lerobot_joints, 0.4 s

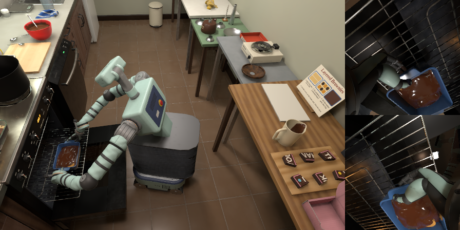R joints 90 13 -79 55 -149 50 29, 694 108 492, 77 54 -34, -28 -19 -94, 26, tips 13 20 104, 18 59 105, 4 59 106. L joints 52 72 -49 78 -82 47 -75, 625 340 492, 50 -80 -34, 18 -29 94, 26, tips 13 -20 104, 18 -58 105, 3 -59 105. Torso joints 25. Base. Camera -157 895 1858, 7 -66 -75, -99 -15 4
{"right_j1.pos": 90.4, "right_j2.pos": 13.3, "right_j3.pos": -79.2, "right_j4.pos": 54.8, "right_j5.pos": -148.7, "right_j6.pos": 50.2, "right_j7.pos": 29.2, "right_grip.pos": 33, "right_thumb_x.pos": 12.7, "right_thumb_y.pos": 19.6, "right_thumb_z.pos": 104.4, "right_index_x.pos": 17.5, "right_index_y.pos": 58.6, "right_index_z.pos": 105.3, "right_middle_x.pos": 3.9, "right_middle_y.pos": 58.7, "right_middle_z.pos": 105.6, "left_j1.pos": 52.2, "left_j2.pos": 72.0, "left_j3.pos": -49.4, "left_j4.pos": 78.0, "left_j5.pos": -82.4, "left_j6.pos": 46.6, "left_j7.pos": -74.6, "left_grip.pos": 33, "left_thumb_x.pos": 13.0, "left_thumb_y.pos": -19.6, "left_thumb_z.pos": 103.8, "left_index_x.pos": 17.9, "left_index_y.pos": -58.3, "left_index_z.pos": 105.1, "left_middle_x.pos": 3.3, "left_middle_y.pos": -59.1, "left_middle_z.pos": 104.9, "t1.pos": 25.4, "forward.pos": 0.0, "left.pos": 0.0, "turn_left.pos": 0.0}

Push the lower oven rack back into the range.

{"right_j1.pos": 89.1, "right_j2.pos": 19.3, "right_j3.pos": -79.8, "right_j4.pos": 64.3, "right_j5.pos": -152.0, "right_j6.pos": 52.6, "right_j7.pos": 32.5, "right_grip.pos": 33, "right_thumb_x.pos": 12.6, "right_thumb_y.pos": 19.5, "right_thumb_z.pos": 104.5, "right_index_x.pos": 17.6, "right_index_y.pos": 58.9, "right_index_z.pos": 105.2, "right_middle_x.pos": 4.0, "right_middle_y.pos": 59.0, "right_middle_z.pos": 105.5, "left_j1.pos": 49.0, "left_j2.pos": 74.7, "left_j3.pos": -47.6, "left_j4.pos": 79.8, "left_j5.pos": -79.9, "left_j6.pos": 46.3, "left_j7.pos": -76.9, "left_grip.pos": 33, "left_thumb_x.pos": 12.9, "left_thumb_y.pos": -19.4, "left_thumb_z.pos": 103.9, "left_index_x.pos": 17.9, "left_index_y.pos": -58.4, "left_index_z.pos": 105.1, "left_middle_x.pos": 3.3, "left_middle_y.pos": -59.1, "left_middle_z.pos": 104.9, "t1.pos": 25.4, "forward.pos": 0.0, "left.pos": 0.1, "turn_left.pos": 0.0}
